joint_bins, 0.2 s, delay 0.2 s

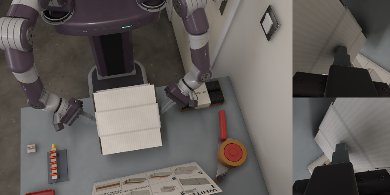R joints 15 49 24 98 -90 -53 -112, 476 -115 136, 30 75 -60, -33 67 67, 0. L joints 20 25 75 55 -103 -56 -98, 478 151 134, 34 -73 -58, 37 68 -64, 0. Torso joints 791. Base. Camera 895 4 1205, -41 9 -91, 18 98 1

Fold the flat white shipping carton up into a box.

125 136 113 121 90 120 191 1 125 141 105 129 100 118 178 0 128 128 128 128
